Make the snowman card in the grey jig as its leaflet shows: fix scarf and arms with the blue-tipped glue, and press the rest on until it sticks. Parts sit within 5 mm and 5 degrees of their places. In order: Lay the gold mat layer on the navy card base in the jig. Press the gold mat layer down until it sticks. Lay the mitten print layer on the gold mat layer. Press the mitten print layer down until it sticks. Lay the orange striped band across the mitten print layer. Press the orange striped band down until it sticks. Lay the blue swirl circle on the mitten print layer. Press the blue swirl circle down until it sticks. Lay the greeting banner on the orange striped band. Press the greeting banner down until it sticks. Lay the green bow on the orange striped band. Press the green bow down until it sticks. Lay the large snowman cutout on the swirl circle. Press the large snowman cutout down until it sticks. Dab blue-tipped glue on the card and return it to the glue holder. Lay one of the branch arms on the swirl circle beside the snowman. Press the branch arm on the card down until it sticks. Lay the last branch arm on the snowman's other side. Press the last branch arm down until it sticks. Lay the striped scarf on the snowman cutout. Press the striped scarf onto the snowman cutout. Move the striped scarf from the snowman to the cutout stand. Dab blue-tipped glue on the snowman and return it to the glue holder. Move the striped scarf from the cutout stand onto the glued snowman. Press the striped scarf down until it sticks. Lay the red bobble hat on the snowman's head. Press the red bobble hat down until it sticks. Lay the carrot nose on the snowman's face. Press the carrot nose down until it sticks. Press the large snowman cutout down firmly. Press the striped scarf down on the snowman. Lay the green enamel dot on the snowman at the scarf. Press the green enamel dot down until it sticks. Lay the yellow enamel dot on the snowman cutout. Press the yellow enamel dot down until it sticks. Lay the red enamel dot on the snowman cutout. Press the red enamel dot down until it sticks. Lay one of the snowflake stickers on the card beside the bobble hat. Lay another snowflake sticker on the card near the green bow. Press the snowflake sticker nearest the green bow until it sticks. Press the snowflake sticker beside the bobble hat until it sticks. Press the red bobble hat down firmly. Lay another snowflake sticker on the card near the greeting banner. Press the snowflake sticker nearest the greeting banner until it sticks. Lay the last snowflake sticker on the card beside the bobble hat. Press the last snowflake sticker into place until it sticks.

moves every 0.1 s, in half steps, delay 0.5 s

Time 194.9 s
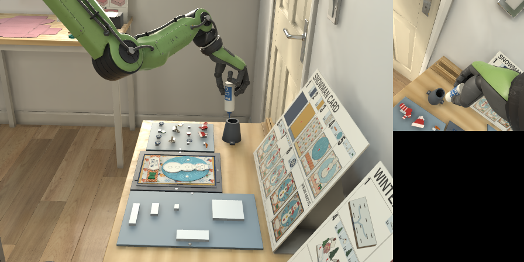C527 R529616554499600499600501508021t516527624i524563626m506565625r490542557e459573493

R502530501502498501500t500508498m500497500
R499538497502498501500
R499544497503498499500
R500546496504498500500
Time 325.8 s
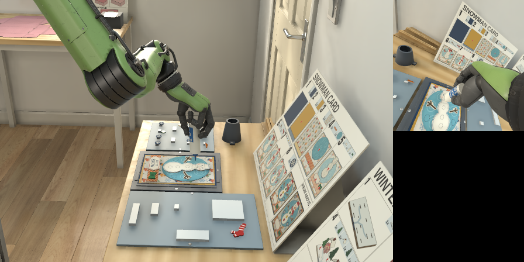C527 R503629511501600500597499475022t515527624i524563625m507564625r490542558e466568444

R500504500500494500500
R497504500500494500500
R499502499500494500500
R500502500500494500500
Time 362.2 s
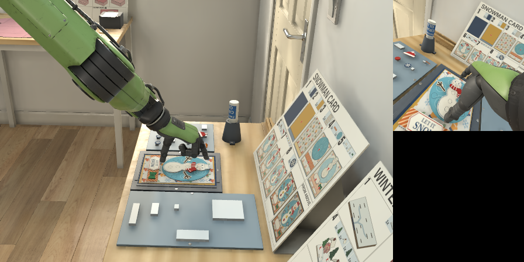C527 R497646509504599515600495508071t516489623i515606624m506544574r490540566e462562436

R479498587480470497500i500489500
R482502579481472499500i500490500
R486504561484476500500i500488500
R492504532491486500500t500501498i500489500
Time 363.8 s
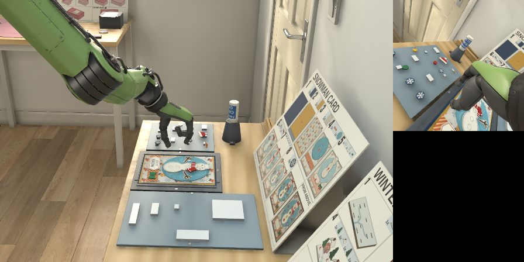C527 R492646531504600498594497534025t515517624i515571625m506544574r490540566e453571455

B557499474
B548499479
B536499483
R499498498 B521500490
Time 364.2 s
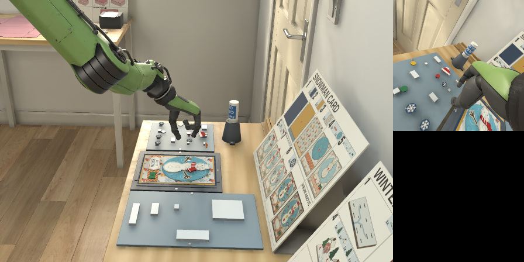C527 R499646544504600498596497528019t515523624i515570625m506544574r490540566e454571469

hold
hold
hold
hold
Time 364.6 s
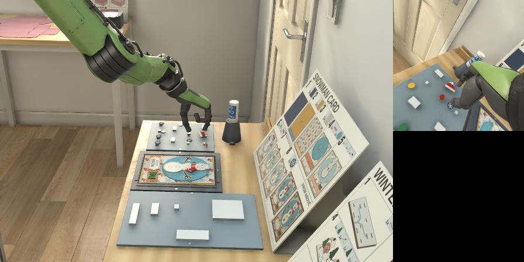C527 R506647556504600497598497520021t515522624i515572625m506544574r490540566e457571485

hold
hold
hold
hold
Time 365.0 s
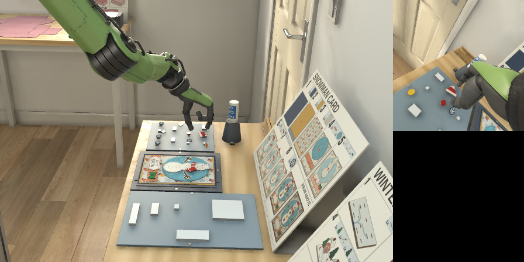C527 R507646557504600497598497520021t515522624i515572625m506544574r490540566e457571489

hold
R511512507
R521522511501500502500
R517526509504498502500
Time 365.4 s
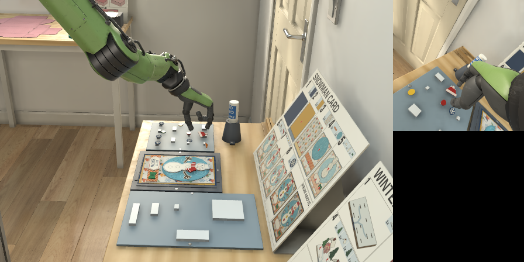C527 R507646558503600497598497520021t515522624i515572625m506544574r490540566e457571489

R508522504
R502518499504498502500
R502514499
hold
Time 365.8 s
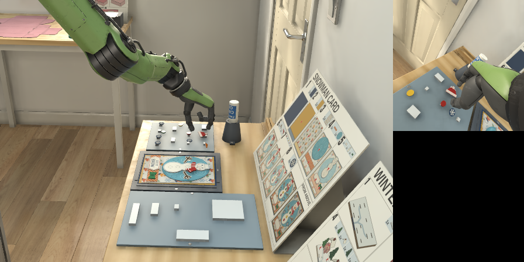C527 R509648558503600498598497520021t515522624i515572625m506544574r490540566e457571490

R500502500
hold
Rt501500500
Rt501504500i500496500
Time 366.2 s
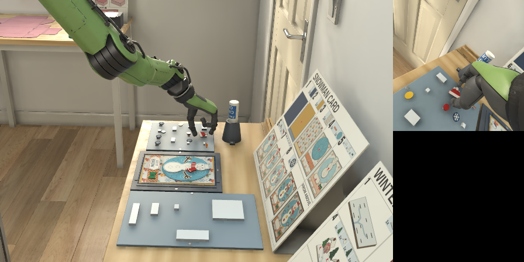C527 R510652559502600500598498521021t515522624i515572625m506544574r490540566e456572493

Rt501505500
Rt501504500i500496500
Rt501504500i500495500
Rt501504500
Rt501505500
Ri500501500
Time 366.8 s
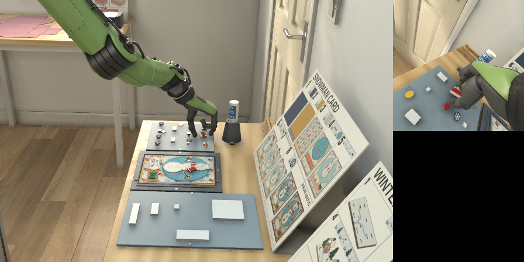C527 R510653559502600500598498521020t514522624i515571625m506544574r490540566e455572494

Rt501502500i500498500
Rt502505499i501493499m500500499r500500499
Rt502510498i501489497m500500497r500500497
Rt502512497i502487496
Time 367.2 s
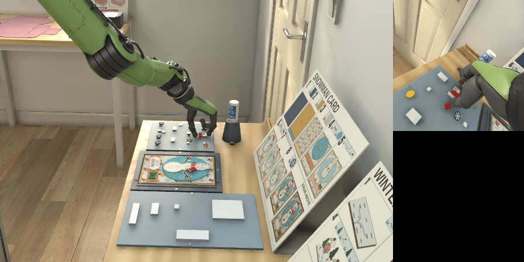C527 R510653559501600500598498521016t514524624i515567626m506544574r490540566e455572494

R502496496m500500497r500500497
R498488497499500498500t500505499i501490498m500500497r500500497
R497480500496502498500m500500497r500500497
R497482500t500500501i500498500m500500497r500500497
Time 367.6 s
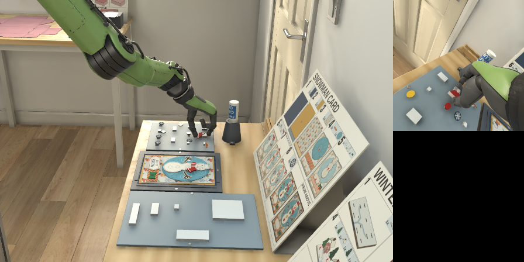C527 R510653559501600500598498521015t514525624i515567626m506543574r490540566e455572494

Rt499493502i499508502m500500502r500500505
hold
Ri499506501
Rm500500502
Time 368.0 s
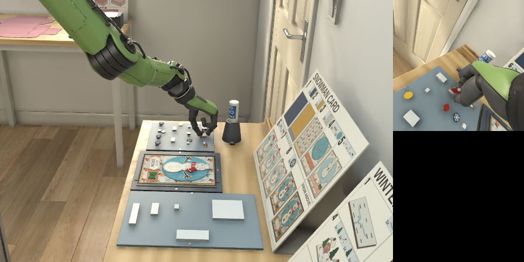C527 R511652559502600500598498521001t516535622i516559624m506544570r490540562e456572493

Rm500500502
Rm500500502
R500498500500500500500t500496500i499504500m500500502
R497488500499502498500t500492500i500508500
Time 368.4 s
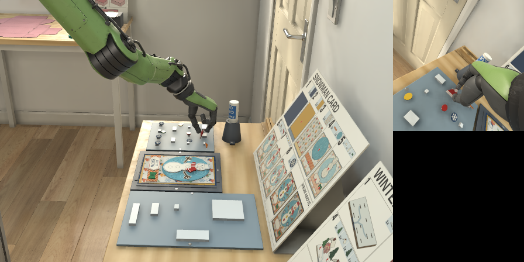C527 R510650559503600499598498520006t515532624i516562625m507544570r490540564e456571493

R495478497496502498500
R487480490i500505500
R480488485
R483496488
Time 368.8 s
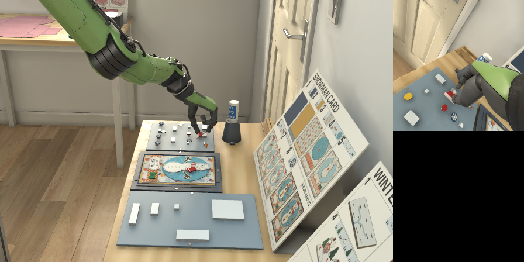C527 R510650559503600499598498520009t515530624i515563625m507543573r490540566e456571493

hold
hold
hold
hold
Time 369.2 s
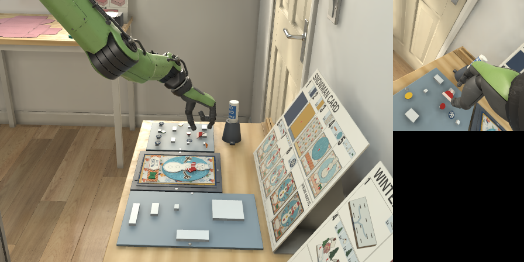C527 R509647558504600497598497519020t515522624i515571625m507544574r490540566e457571491

hold
hold
hold
Rt501499501i500502501
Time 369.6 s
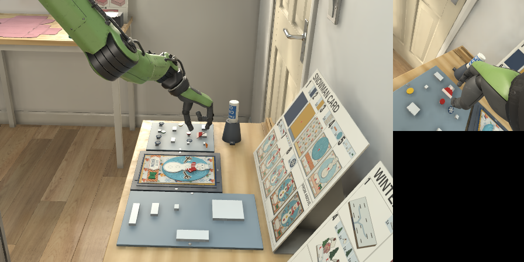C527 R507646557504600497598497519021t515522624i515572625m507544574r490540566e457571488

Rt500492502i499510502
Rt500480502i500519502
Rt500473499i500527498
Rt501475497i501523496
Rt500484497
hold
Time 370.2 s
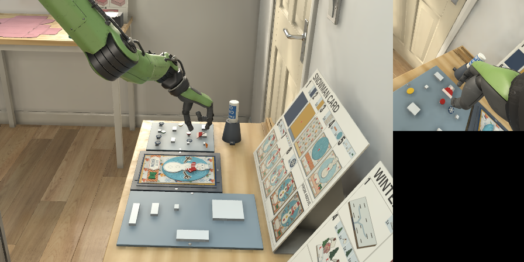C527 R507646557504600497598497519021t515522624i515572625m507544574r490540566e457571488

hold
hold
R490498500504510502500t500502501i500495502
R478496502507520505500t500510502i500483500
